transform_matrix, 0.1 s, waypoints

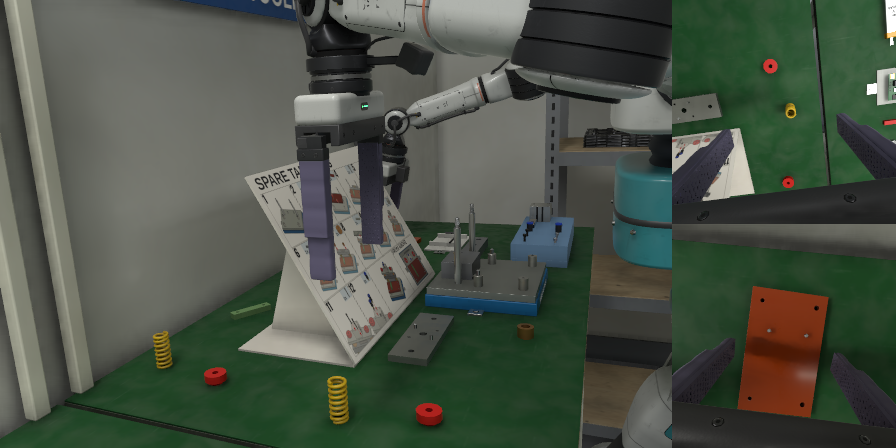R 646 -394 46, 21 -2 -98, -6 -100 0, 119. L 401 360 204, 1 0 -100, 0 100 0, 128. Base. Camera 152 927 370, 41 -89 -22, -91 -41 -6
right matrix: 0.976 -0.065 0.207 0.646 -0.063 -0.998 -0.018 -0.394 0.208 0.004 -0.978 0.046; gripper: 0.119
left matrix: -1.000 -0.001 0.006 0.401 -0.001 1.000 -0.004 0.360 -0.006 -0.004 -1.000 0.204; gripper: 0.128
base: 0.000 0.000 0.000

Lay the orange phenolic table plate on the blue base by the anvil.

right matrix: 0.977 -0.051 0.208 0.647 -0.050 -0.999 -0.013 -0.392 0.209 0.002 -0.978 0.035
